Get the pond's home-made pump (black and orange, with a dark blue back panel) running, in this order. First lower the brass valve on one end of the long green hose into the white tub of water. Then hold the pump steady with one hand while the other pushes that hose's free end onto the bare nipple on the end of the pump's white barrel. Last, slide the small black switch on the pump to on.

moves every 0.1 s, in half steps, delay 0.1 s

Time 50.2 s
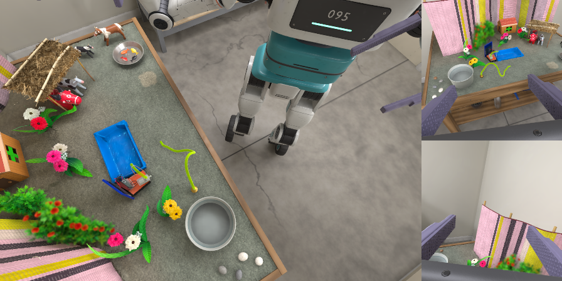C568 R440560340497507400400494502128e457628420 L580589320416551480471489595128e679613311

hold
R500504500 L500504500
R500512500e500514500 L500514500e500514500
R500526500e499526502 L500526500e498526499
R500536500e500536500 L500536500e498536499
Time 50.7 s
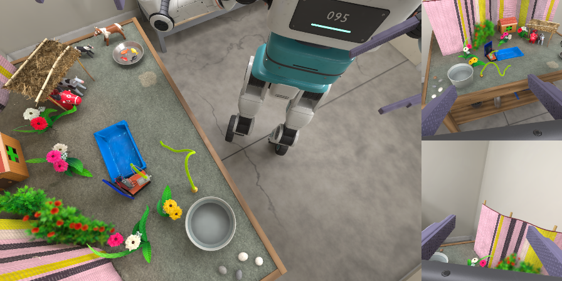C568 R440563340497507400400493502128e457631420 L580592320416551480471489595128e679617311

R500546500e504546498 L500546500e502546504
R500550500e504550498 L500550500e505548507
R500544500e501544498 L500544500e503544503
R500540500e500538500 L500540500e500540500
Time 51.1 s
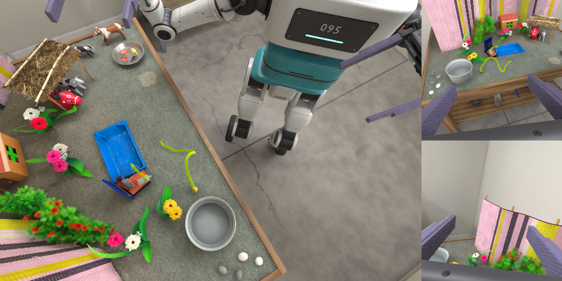C568 R440572340497507400400493502128e457639420 L580601320416551480471489595128e679624312

R500540500e500538500 L500540500e500538500
R500540500e500540500 L500540500e500540500
R500538500e499538502 L500536500e498536499
R500538500e499538502 L500536500e498536499
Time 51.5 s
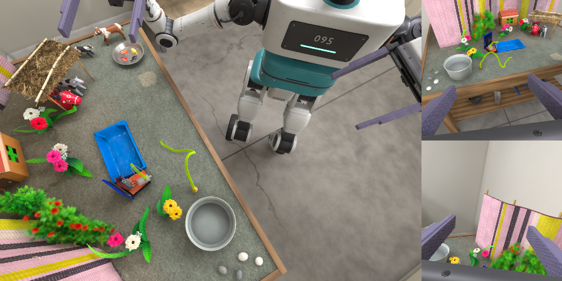C568 R440582340497507400400493502128e457650420 L580611320416550480471489595128e679635312

R500538500e498538499 L500538500e498538499
R500540500e500540500 L500542500e500542500
R500540500e500540500 L500542500e500542500
R500540500e500540500 L500540500e500540500
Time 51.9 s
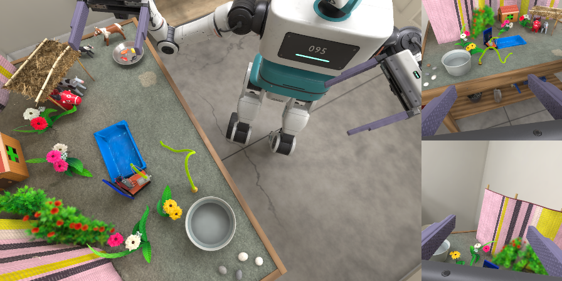C568 R440590340497507400400494502128e457657420 L580619320416551481471489595128e679642312

R500538500e500538500 L500538500e500538500
R500536500e499534502 L500534500e498534499
R500526500e493526502 L500526500e495526493
R500514500e493514502 L500514500e495514493
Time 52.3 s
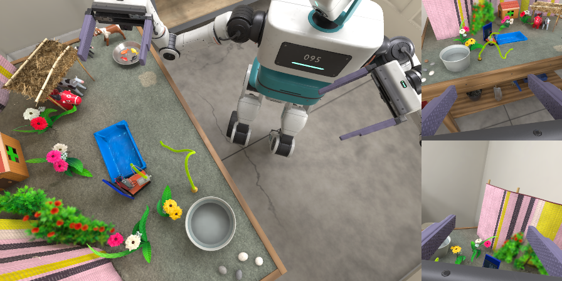C568 R440598340497507400400494502128e457665420 L580627320416550480471489595128e679651312

hold
hold
hold
hold
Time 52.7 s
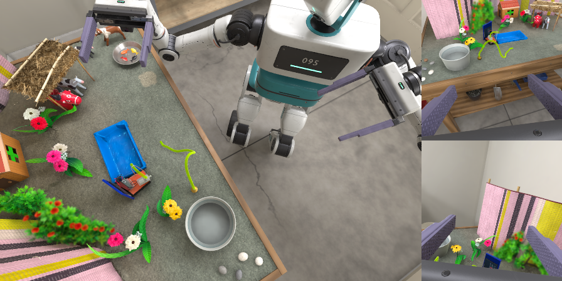C568 R440599340497507400400494502128e456667420 L580628320416551481471489595128e679652311

R498504496501502498482 L494504498498500499460
R493526475508506497500 L460514488488504495460
R485550450518512495500 L422526480478510491460
R482562439524514491500 L406532476475512489500
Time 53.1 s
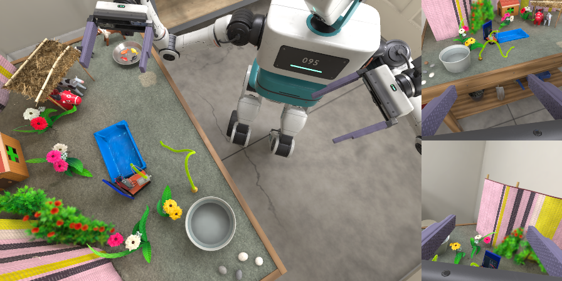C568 R439603336494511401400495505118e456667420 L574630318417552479473495596128e676652309

R483562440522514490500 L408530475472510489460
R484562443521514492500 L406530473471510491460
R484562443521516492500 L403532474472510489468
R484562443521516492500 L405532475472510489500
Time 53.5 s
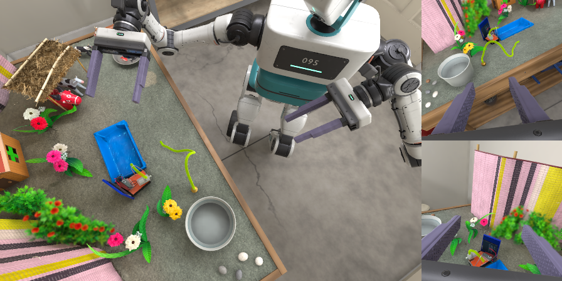C568 R436616323485529405401500516110e455663423 L553637313420555476482517597052e659650302

R484560443521514492500 L406530476472512489500
R484560443522514490500 L406530473474512490500
R484560443524514491500 L405530472474510490500
R485560444522514493500 L405530475472510489500
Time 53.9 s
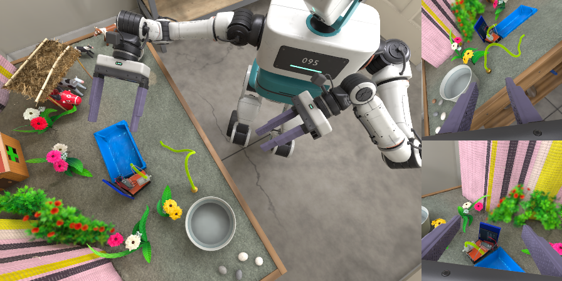C568 R432630310477546414404503527110e451651424 L532644307423557471493537593050e643648300

R485560444521516492500 L405528475471512491500
R484560446521516492500 L406528473473512492500
R482558447521514492500e516346448 L406530473474510490500
R484558446521514492500e520384419 L405530475472510489500
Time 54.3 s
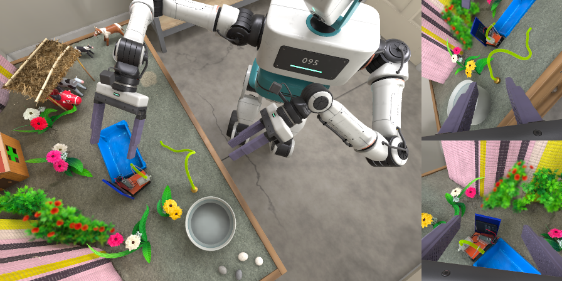C568 R429643298471561426408503539110e450619423 L512651301425557466504555583050e628646300

R486560443521514492500 L406532473474510490500
R488558441521514492500 L417546470481508494500
R489552445519514490500 L432554472491506498500
R496532465511508494500 L459536483497502500500
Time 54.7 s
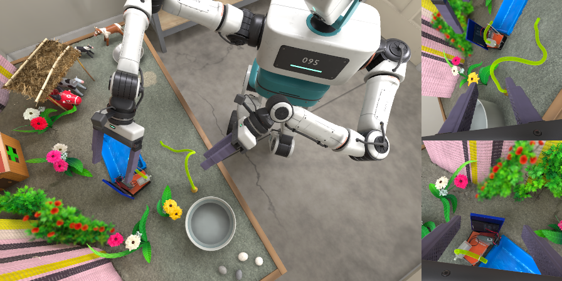C568 R425658284468576443414502550110e456597396 L491661294427556462514567573050e611644305

hold
L499500502
R500498500
L498502499498500499490
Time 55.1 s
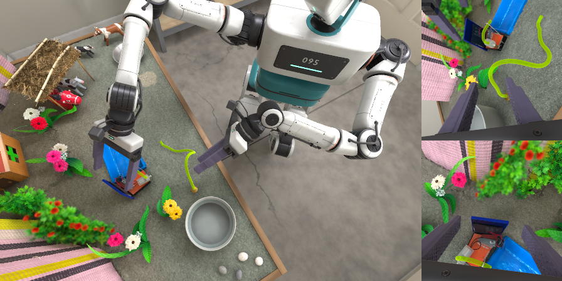C568 R425659283468577444414502551110e457596394 L489663294426556462513568573050e610645306

L496498502499496492500
R500500500 L492496503499494486500
L479508497499496489500
L472522486500498494500
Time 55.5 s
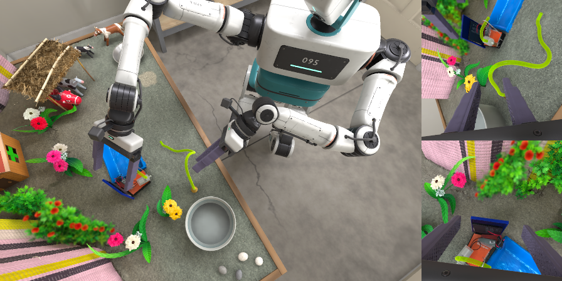C568 R425659283468576444414502551110e457596394 L488662294431560459516567572040e606642307

L469528481
L469528481
L472526483
L475522486
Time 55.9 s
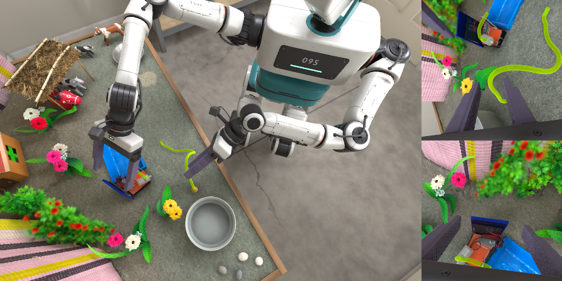C568 R425659283468576444414502551110e457596394 L480669289433562459517567573040e599642311

L487512491
hold
hold
L500498500500500500460
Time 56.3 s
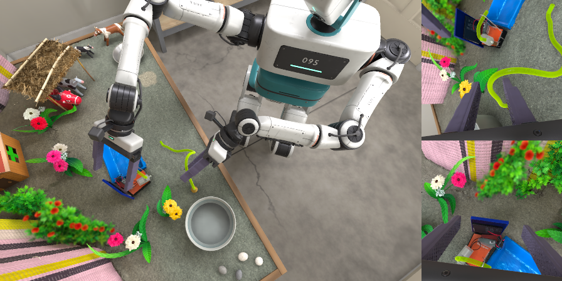C568 R425659282468576444414502551110e457596394 L478671288433561459517567573040e598643312

hold
hold
hold
hold
hold
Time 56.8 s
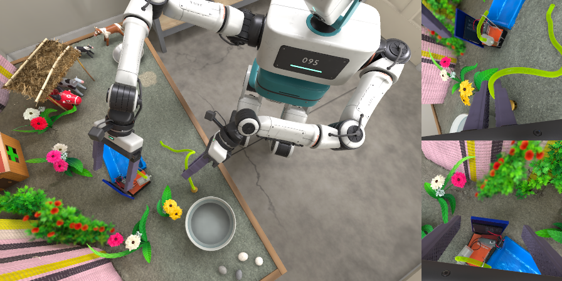C568 R425659282468576444414502551110e457597394 L478671288433561459517567573008e598643312

hold
hold
hold
L505460491500502500500
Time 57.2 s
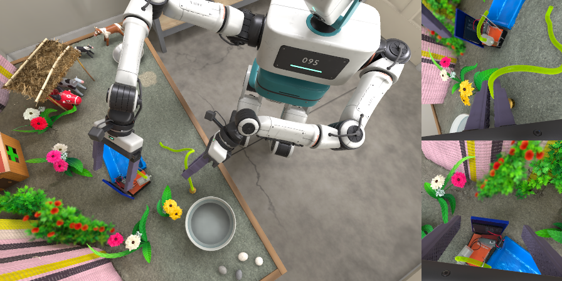C568 R425659282468576444414502551110e457597394 L478671288433562459517567573008e598643312

L513420482500506500500
L516404479500508500500
L515406476500508500500
L521420470500508500500e511468491
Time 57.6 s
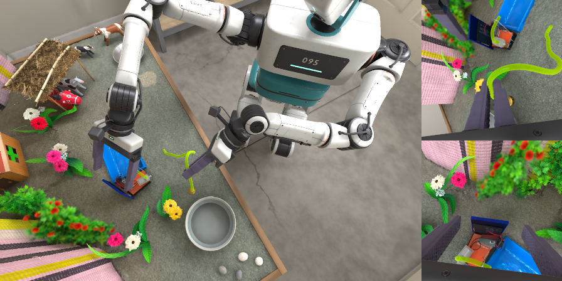C568 R425659283468576444414502551110e457597394 L481657285431561461519567572008e599635310

Re500502500 L525440463500510500500e518480489
L532468451500512500500
L540488439499514502500
L544500435499514502500
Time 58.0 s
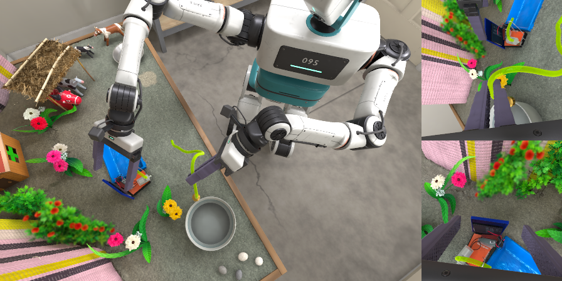C568 R425659283468577444414502551110e457597394 L486643277429562467525566570008e603630308

L544504435500514500500
L544506435500514500500
L541506441500512500500
L526502461500506500500
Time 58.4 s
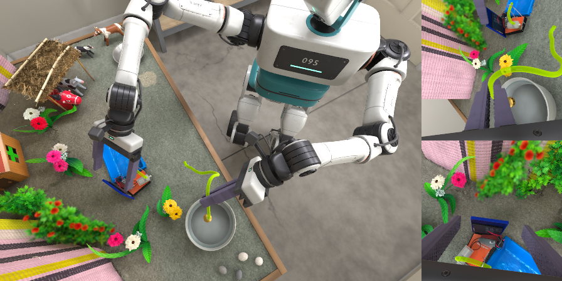C568 R425659283468576444414502551110e457597394 L496644262425562475533567567008e611632304

hold
hold
hold
hold
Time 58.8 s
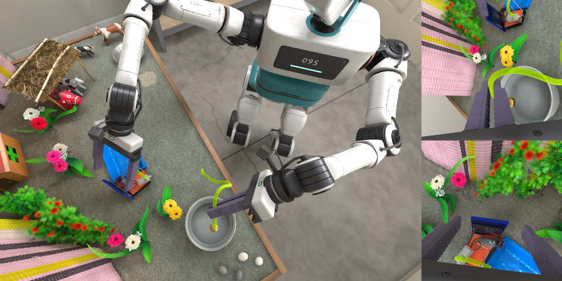C568 R425659282468576444414502551110e457597394 L499644258425562477534567566008e613632303

L500500500
hold
hold
hold
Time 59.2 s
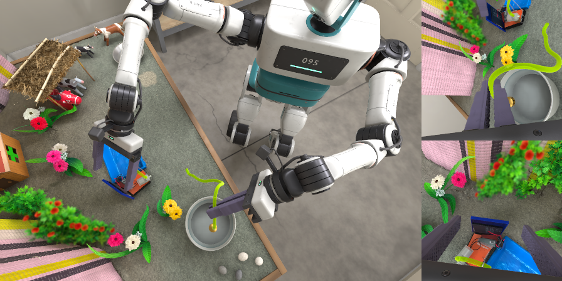C568 R425659282468577444414502551110e457597394 L499644258425562477534567566008e613632303

hold
hold
hold
L500500500500502500500
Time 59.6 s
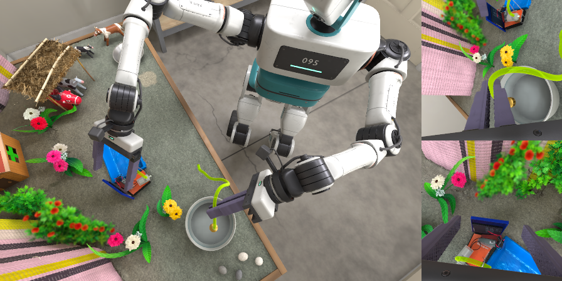C568 R425659282468576444414502551110e457597394 L499644258425562477534567566008e613632303

hold
hold
hold
hold
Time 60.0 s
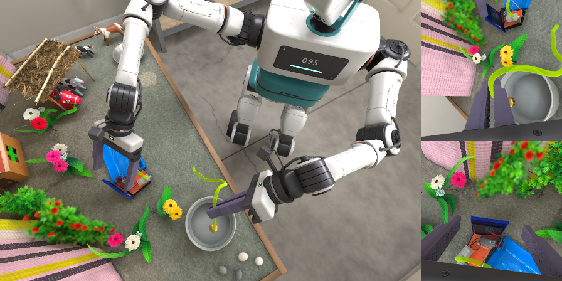C568 R425659282468576444414502551110e457597394 L499644258424562478535567566008e612632303

hold
L500514516500508500500
L499530528500518500500
L501536533500522500500
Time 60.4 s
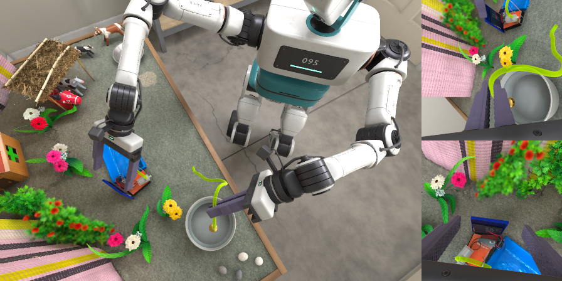C568 R425659283468576444414502551110e457597394 L499646259424562480537567565008e613633303

L501536530500522500500
L500538518500518500500
L503540503500512500500
L505542488500506500500
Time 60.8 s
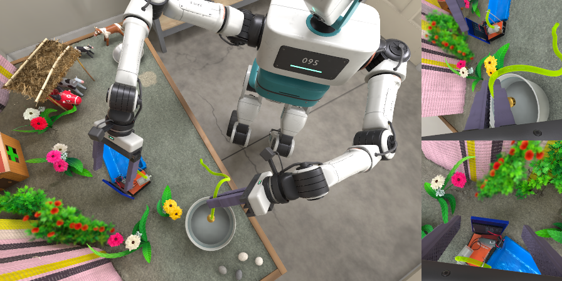C568 R425659283468576444414502551110e457597394 L499654265422562491546567558008e614639303

L504544477
L504546474
L504542474
L500536479
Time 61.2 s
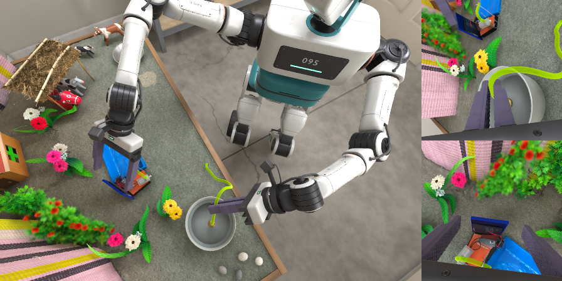C568 R425659282468577444414502551110e457597394 L500664261421562494548567557008e614643304

L496526483500500500523
L495514490
hold
hold
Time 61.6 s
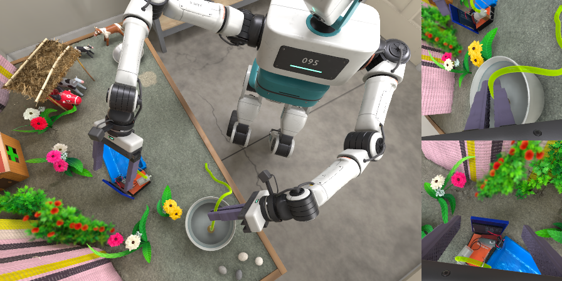C568 R425659282468577444414502551110e457597394 L500670257421562494548567557007e612644305

hold
hold
hold
hold
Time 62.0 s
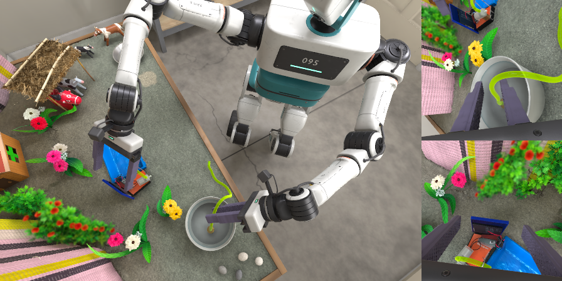C568 R425659282468576444414502551110e457597394 L500670257421562494548567557030e612644305

hold
hold
hold
L527466502
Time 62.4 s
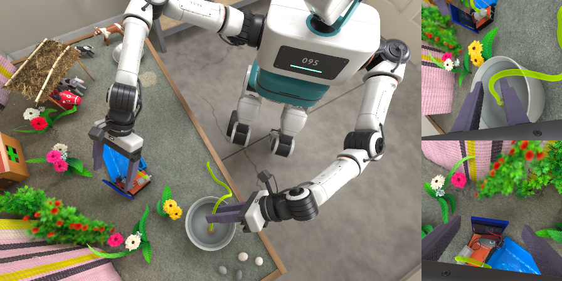C568 R425659282468576444414502551110e457597394 L500669257421562494548567557030e612644305

L550434507
L547428522507498495500
L523438544516498490500
L500448564523496486500
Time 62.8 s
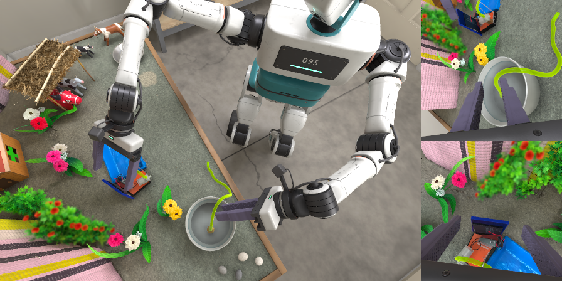C568 R425659283468576444414502551110e457597394 L507659260422563494548565559030e619641302

L487460579527494481518
L483478583527494481500e460468513
L484498579527494481500e461484514
L483524573526496483500
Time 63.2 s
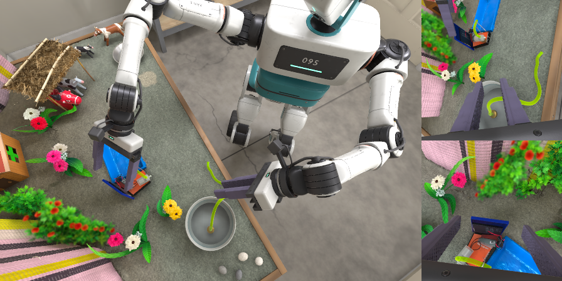C568 R425659283468576444414502551110e457596394 L506650275431572504552547572031e614632303

L485546569524496484500
L486564568523496486500
L486576568523496486500
L486580565522496484500
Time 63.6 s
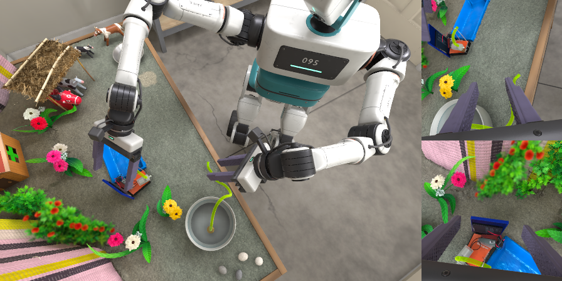C568 R425659283468576444414502551110e457597394 L502659291439578516554526580049e608635305

L487574560520496486500
L492544536512498492500
L498514511
L500500500500500500500
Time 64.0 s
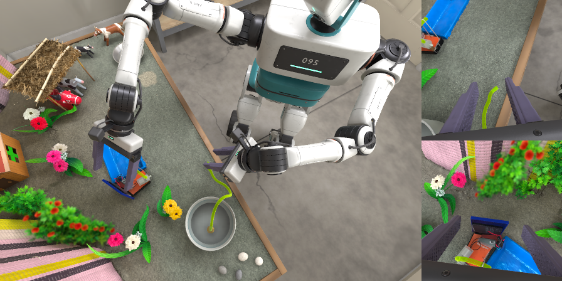C568 R425659282468577444414502551110e457597394 L499673303446581525553509584048e604642308

L501500498
R501504498 L500504497500500500492
R499520492 L494522498497508503500
R495538485 L488542495496516507500
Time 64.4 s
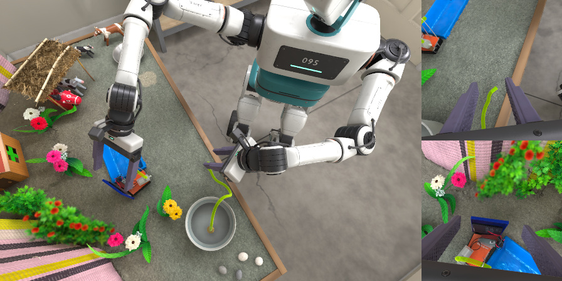C568 R425659282468576444414502551110e457597394 L499674303446581525553509584048e604642308

R493544481 L485552492495518509500
R493542481 L486550495495516509500
R493534481 L491538498496512507500
R490532481 L497530497
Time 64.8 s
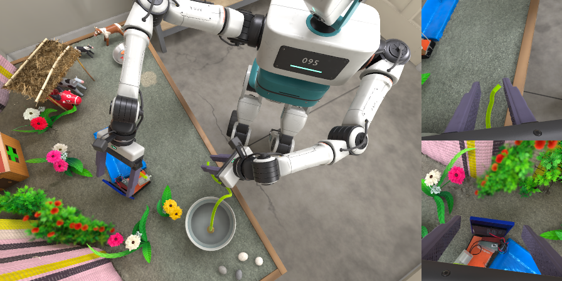C568 R423669278468577444414502551110e457600387 L496685302445578530563516576040e601647311

R490528481 L498524499
R490524484 L499522502
R494514489 L500512500
hold
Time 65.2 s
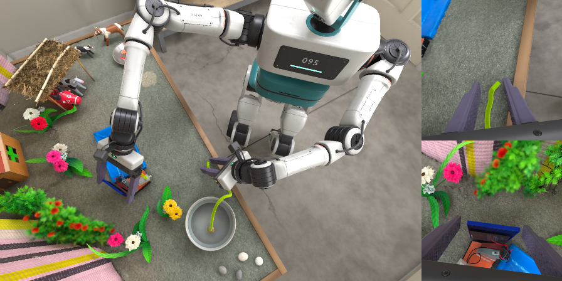C568 R421675275468577444414502551110e458602383 L496690302445578530564516575040e601649311

hold
R500500500500500500460 L500502500500500500460
R500500500500500500460
R500500500500500500460
hold
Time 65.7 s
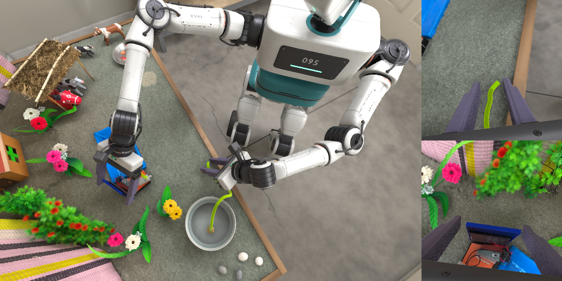C568 R421675274468577444414502551110e458602382 L496690302444577530564516575040e602650311

R500500500500502500460
R500500500500502500475
hold
hold
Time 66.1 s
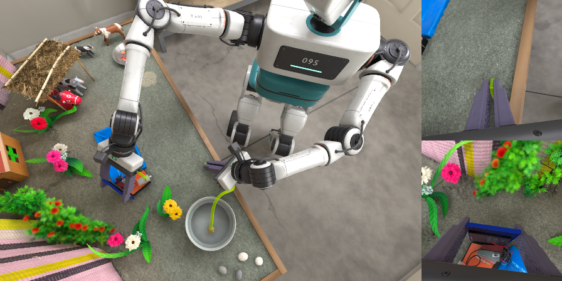C568 R421675274468577444414502552079e458602382 L496690302445578530564516575007e601650311

hold
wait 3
R503496503 L500488500501498498500
R507494504 L499478502504494498500
R510492506 L495480503513486498500
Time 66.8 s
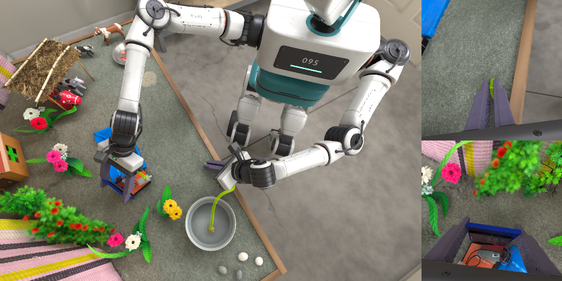C568 R421675274468577444414502552079e458602382 L496690302445578530564516576007e601649311

R512494508 L495490503521476494500
R516496509 L493494505524474494500
R522498509 L492494506524474494500
R525498511500498500500 L490494505524472494500
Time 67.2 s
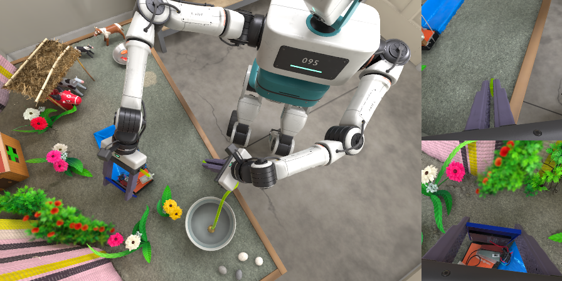C568 R424674276468576444414502552079e458600384 L495687303443575532552503586007e601649311

R525500511 L490496505522472496500
R525500511 L492496503522472496500
R525500511 L495496503525472496500
R522498511e498498511 L493494505525474496500
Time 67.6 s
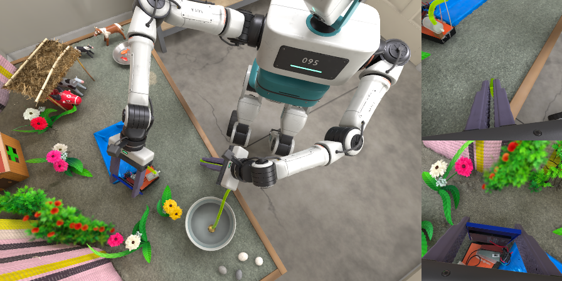C568 R430674278468576444414502551079e458598386 L493686304439572532532485594007e602651311

R525500511 L492494503524474494500
R525500511 L492496503524474494500
R525498511 L492494503524472494500
R525500511501498498500 L492494503524472494500e502516504
